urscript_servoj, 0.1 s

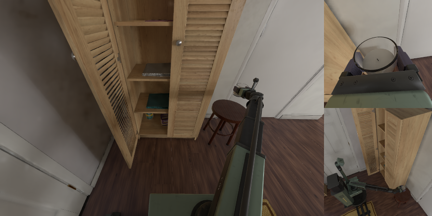R joints 38 184 177 72 -36 104, 833 -472 686, 98 -5 -18, -5 -100 0, 80. Torso joints 248. Camera 40 171 1139, 77 1 -64, 1 -100 0
servoj([0.6549, 0.184, 0.177, 1.2651, -0.6311, 1.8198])
rq_move(39)
set_torso([0.248])

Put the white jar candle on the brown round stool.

servoj([0.6551, 0.184, 0.176, 1.2956, -0.6263, 1.7949])
rq_move(66)
set_torso([0.221])
